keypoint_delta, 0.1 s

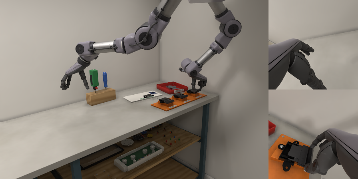R 423 440 1410, 6 99 9, 88 -10 46, 30, tips 15 14 125, 23 74 126, 5 45 63, -12 43 55, -28 41 51. L -310 302 1078, 0 100 0, 98 0 -19, 96, tips 15 12 123, 26 -105 124, 5 -106 125, -16 -106 122, -40 -102 103. Base. Camera 1298, -1 29 96, 100 3 0

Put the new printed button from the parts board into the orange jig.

R500502499513498508486500494t502515498i499485497m500499501r500499501l500499501 L500500500 B500500500
